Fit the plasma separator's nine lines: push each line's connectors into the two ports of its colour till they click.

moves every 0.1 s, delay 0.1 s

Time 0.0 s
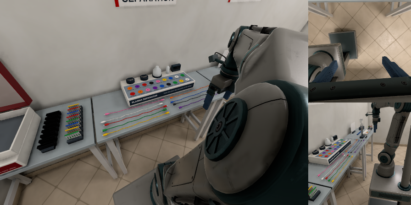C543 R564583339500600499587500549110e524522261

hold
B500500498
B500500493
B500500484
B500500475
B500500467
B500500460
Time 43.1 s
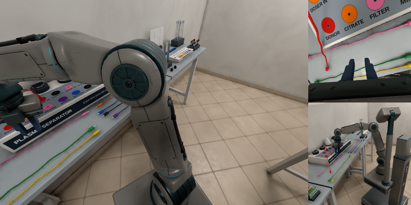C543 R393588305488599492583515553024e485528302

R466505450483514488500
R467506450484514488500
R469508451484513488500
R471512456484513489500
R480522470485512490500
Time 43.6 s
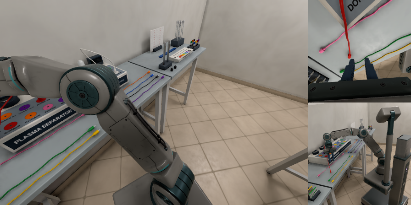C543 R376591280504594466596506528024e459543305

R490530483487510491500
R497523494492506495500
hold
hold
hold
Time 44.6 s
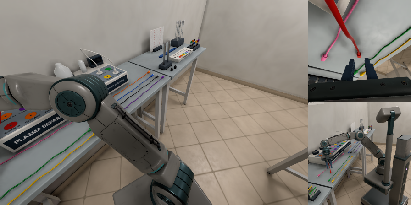C543 R371603272501590457600500502024e458544305

R500519496
R500516497
R500513498
R500507500
hold
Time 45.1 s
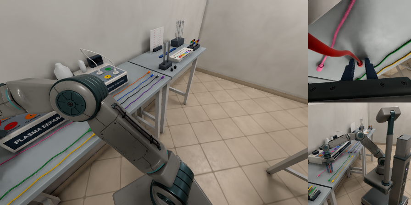C543 R371611271500591458600500500024e457545306

hold
hold
R500501500500500500476
hold
R500501500
hold
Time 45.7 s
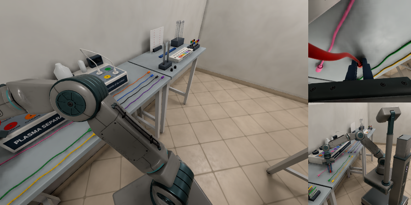C543 R371611271500591458600500500012e457545306

R500498501502499501500
R500485506509495504500
R502470512517490507500
R504464521523486509500
R505468530525485510500
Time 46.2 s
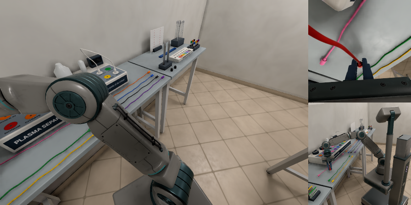C543 R372600277495598481598508516012e461540300

R506472535525485510500
R507473537526485510500
R507473538526485510500
R506473538525485510500
R505473539525485510500
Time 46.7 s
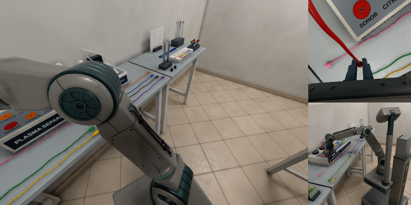C543 R375588294480596518589511543012e474531293

R501475539525486510500
R494481540523487509500
R486490541521488508500
R478501538516491506500
R476508532511494505500
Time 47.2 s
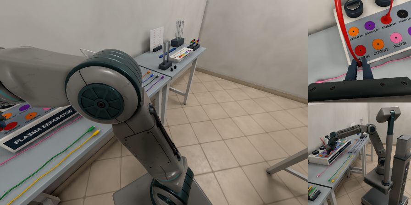C543 R369580316459579546576501565012e481527292

R483508519506496503500
hold
hold
hold
hold
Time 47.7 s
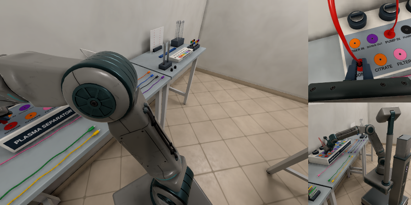C543 R366582319456576548574500567012e479528293

hold
R498505502
R497509504
R497510504
R499506502
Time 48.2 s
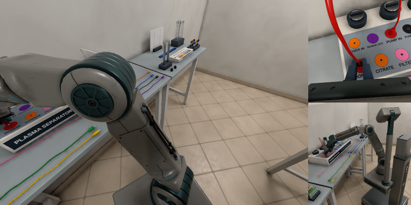C543 R365585320457577548574500567012e478529294

R500506500
R501507500
hold
hold
hold
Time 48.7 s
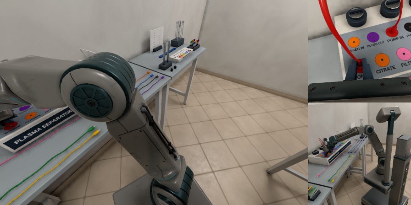C543 R365586320456576548574500567012e478529293

R500506501e497502505
R499510501
R499513502
R499515502
hold
hold
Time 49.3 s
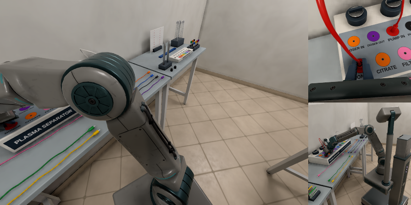C543 R365588320455575548574500568012e477529295

R500507501
R500503501
R500500501
R500499501
hold
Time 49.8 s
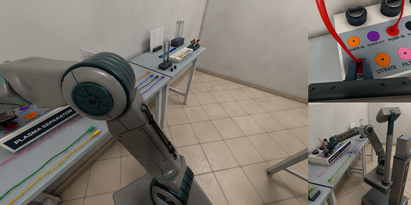C543 R365588320456576548574500567012e478529295

hold
R500500500
R500502500500500500510
R500502500500500500509
hold
hold
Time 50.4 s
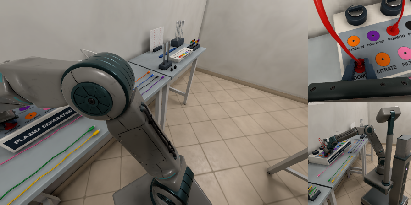C543 R365588320457577548574500567021e477529295

R502498498500499500500
R512490486501494497500
R525480474502488494500
R535476470504483491500
R540480477504480489500
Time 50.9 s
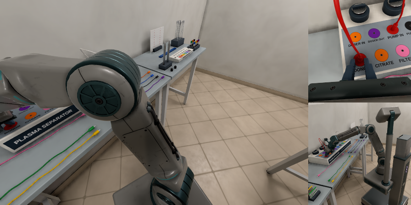C543 R372583313456578544566495575021e487525291

R542490492504476487500
R544499506505474486500
R544507518505473486500
R542510523505473485500
R538511529506472485500
